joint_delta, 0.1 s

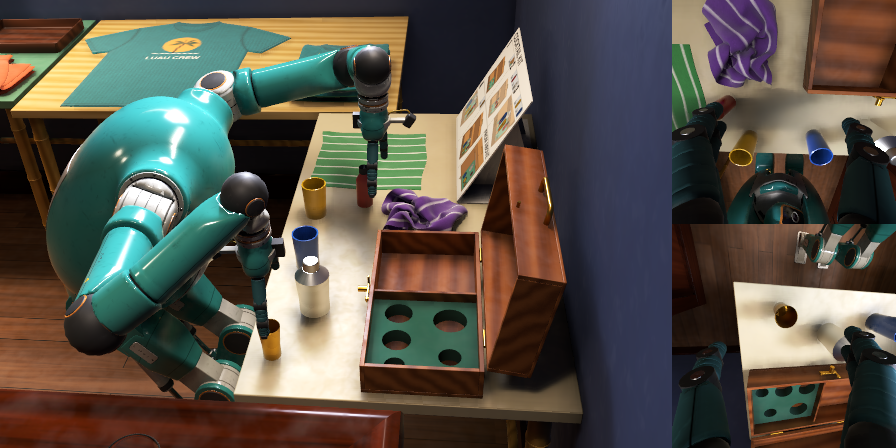R joints 7 94 59 118 -61 113 124, 333 -388 964, 0 18 -98, -13 98 18, 126, tips 0 -75 146, 12 74 147, -12 74 147. L joints 127 39 -56 88 -80 113 -9, 487 1 982, 0 0 -100, 0 -100 0, 126, tips 0 75 145, 12 -74 147, -12 -74 147. Torso joints 327. Base. Camera 640 -1384 1825, -14 81 -57, 99 13 -6

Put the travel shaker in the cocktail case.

R598496406506503495506500
